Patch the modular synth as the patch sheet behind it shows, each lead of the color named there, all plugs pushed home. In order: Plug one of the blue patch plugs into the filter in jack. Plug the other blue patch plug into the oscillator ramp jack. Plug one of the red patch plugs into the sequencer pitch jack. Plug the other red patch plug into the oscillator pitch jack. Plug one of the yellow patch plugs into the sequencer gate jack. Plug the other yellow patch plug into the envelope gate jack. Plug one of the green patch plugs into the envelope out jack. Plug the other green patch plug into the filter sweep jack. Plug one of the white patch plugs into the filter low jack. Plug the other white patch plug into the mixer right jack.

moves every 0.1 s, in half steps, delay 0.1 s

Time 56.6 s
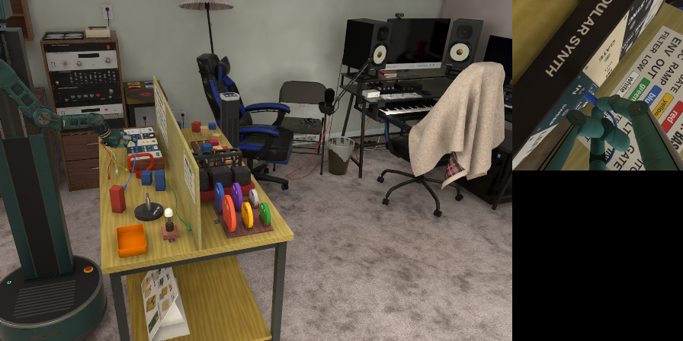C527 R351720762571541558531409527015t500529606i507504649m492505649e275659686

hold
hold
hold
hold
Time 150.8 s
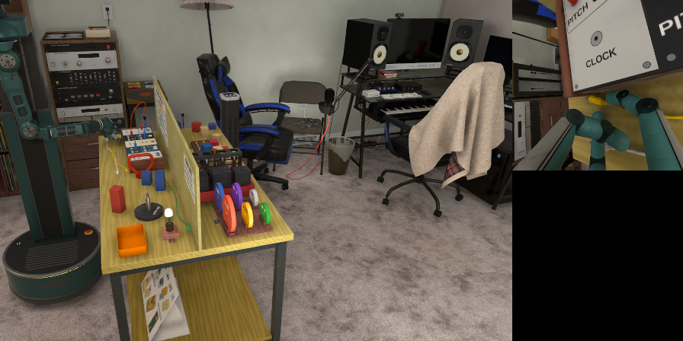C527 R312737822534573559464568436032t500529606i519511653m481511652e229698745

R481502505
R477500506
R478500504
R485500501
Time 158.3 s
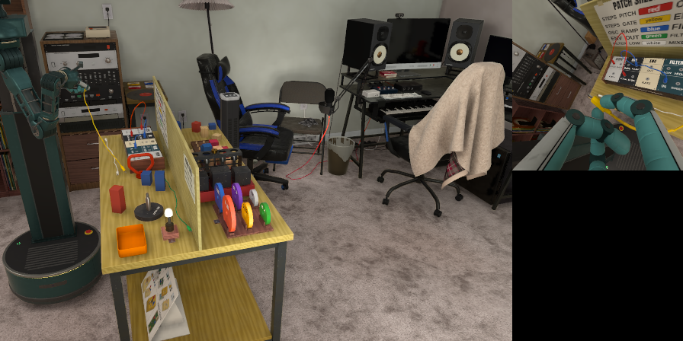C527 R298646759531558575520573435020t500528603i511507650m489506651e260686719

R508466480486500484500
R523514523479500484500
R536554559474500486500
R541576577472498487500
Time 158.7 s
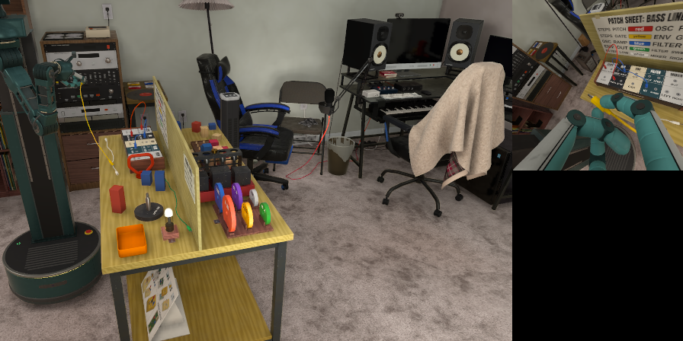C527 R300639754538561570527564429020t500528603i511507650m489506651e268679712

R540578579472496489500
R539580577471496491500
R538580575471496491500
R539578577469496490500
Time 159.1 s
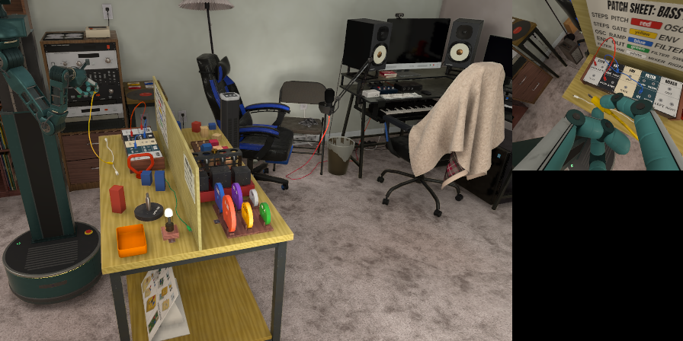C527 R308656769541571557534547418020t500528603i511507650m489506651e267684729

R540578579468494488500
R538576582465494487500
R536574581464494488500
R533566578462494488500
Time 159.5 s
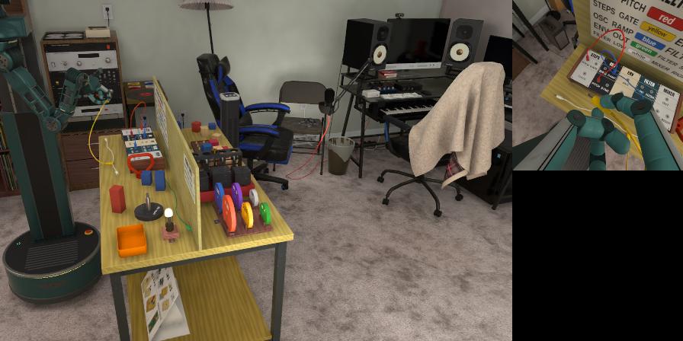C527 R316672785545579542540525412020t500528603i511507650m489506651e264688744

R531562574461494487500
R528554571461492487500
R525550568462492488500
R521546565462494488500
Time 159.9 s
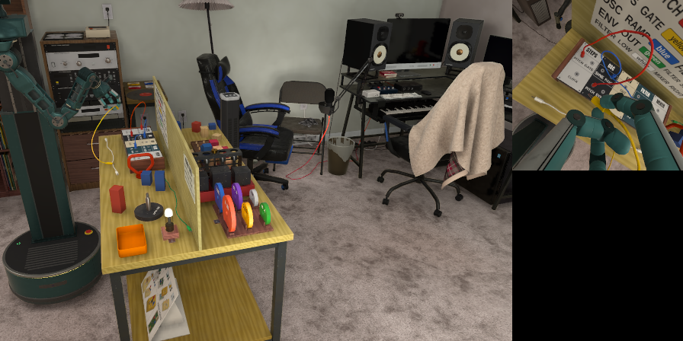C527 R323685800550584522545497411020t500528603i511507650m489506651e263687757

R519544563461494491500
R514540563461494491500
R512540562461492493500
R511542560461492493500
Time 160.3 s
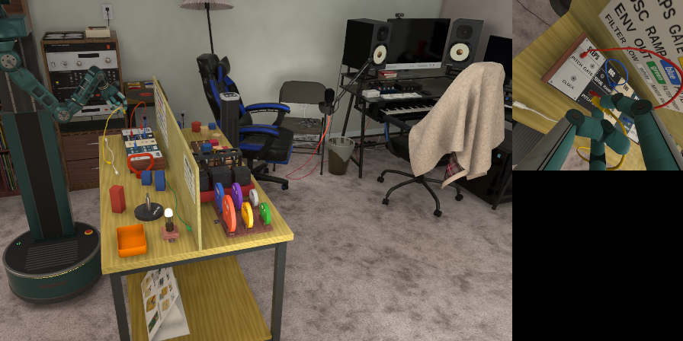C527 R327694812555583501548469418020t500528603i511507650m489506651e263684769

R511542560460492495500
R511542558462492495500
R510540552462492495500
R509538543461490493500
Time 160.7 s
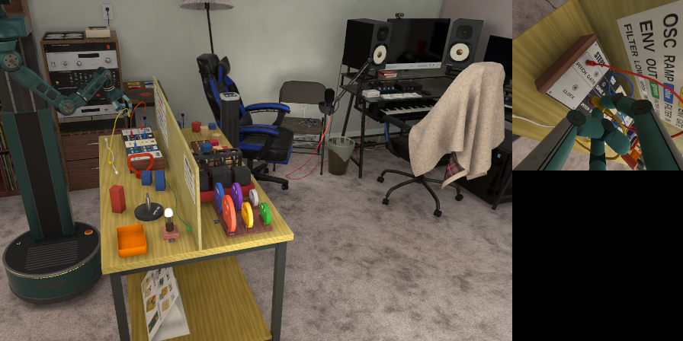C527 R329702824559579481550446433020t500528603i511507650m489506651e263678782

R510534533463490492500
R521530510472492493500
R536526487481494494500
R550528469
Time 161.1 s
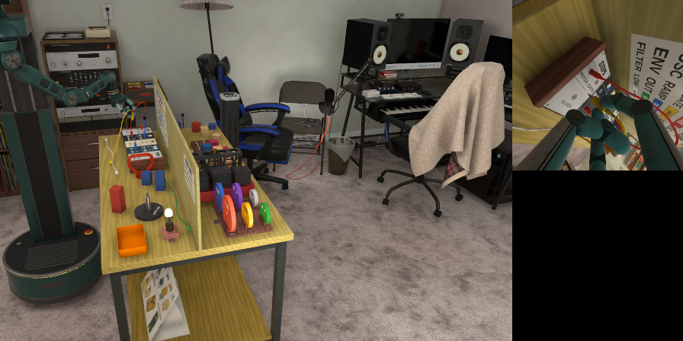C527 R332709830564568465550428452020t500528603i511507650m489506651e263670791

R556530460
R554532461
R542532470
R522524484
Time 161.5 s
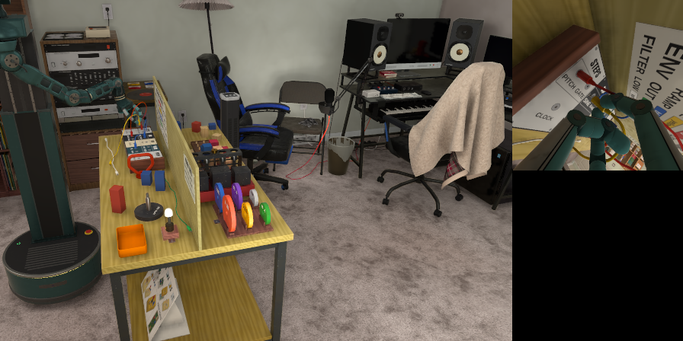C527 R343715823566566464550426455020t500528603i511507650m489506651e268669789

hold
hold
hold
R499500498
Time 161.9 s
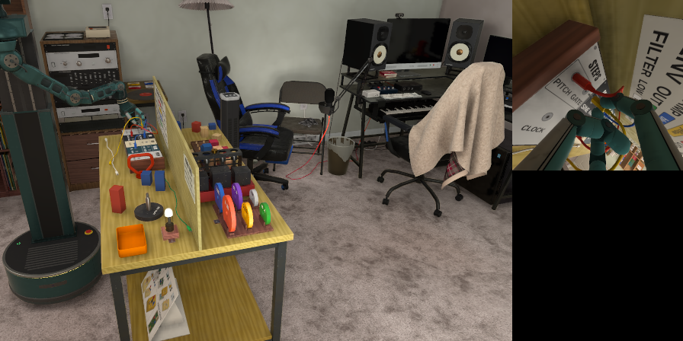C527 R346718821566566464550426455020t500528603i511507650m489506651e270668788

hold
hold
hold
hold
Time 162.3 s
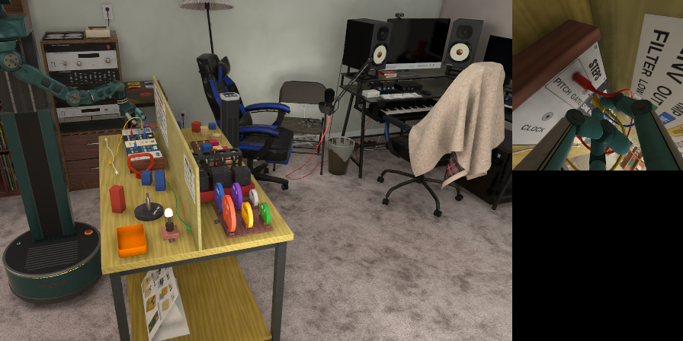C527 R346718821566566464550426455020t500528603i511507650m489506651e270669788

hold
hold
hold
R502506499496500499500
